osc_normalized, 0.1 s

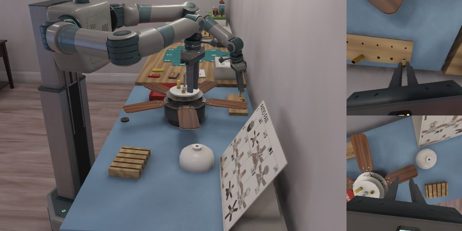R 606 -96 258, 0 0 -100, -16 -99 0, 35. L 721 465 60, 18 10 -98, -50 87 0, 14. Base. Camera 994 -1384 771, -31 85 -43, 94 34 -1

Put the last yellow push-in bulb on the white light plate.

[0.000, 0.000, 0.000, 0.000, 0.000, 0.000, 0.45, -0.011, -0.015, 0.120, 0.000, 0.000, 0.000, 0.99, 0.000, 0.000, 0.000]
